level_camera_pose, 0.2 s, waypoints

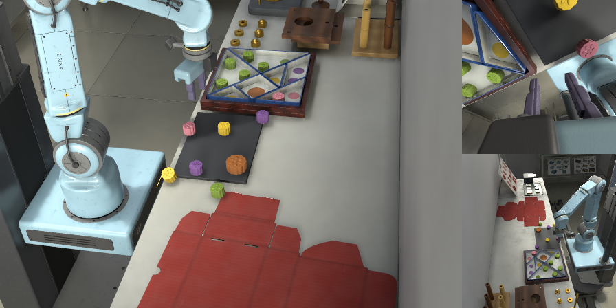R -120 859 1298, 0 100 1, -48 1 -88, 38. Camera 942, -4 64 77, 100 6 0
R470715574500600501452501412038

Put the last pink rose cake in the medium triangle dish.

R465716563500600501445500416038
